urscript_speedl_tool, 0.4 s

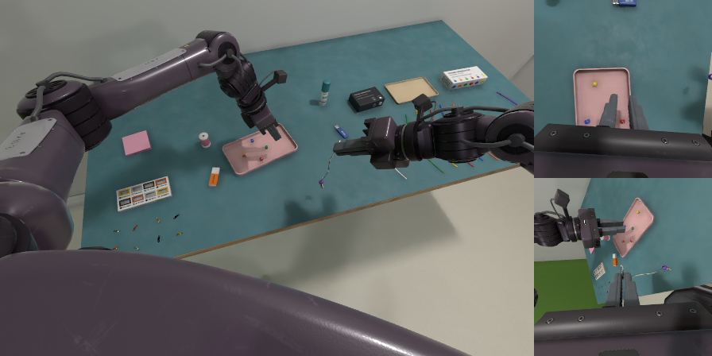R 156 456 345, -69 63 36, 66 75 -5, 3. L 21 582 496, 42 91 4, 34 -12 -93, 17. Camera 1475, 0 86 51, 100 0 0

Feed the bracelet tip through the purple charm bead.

speedl(in_tool([0.000, 0.000, 0.000, 0.00, 0.00, 0.00]), a=5) # right
rq_move(254) # right
speedl(in_tool([-0.068, -0.063, 0.079, 0.14, -0.12, 0.33]), a=5) # left
rq_move(217) # left
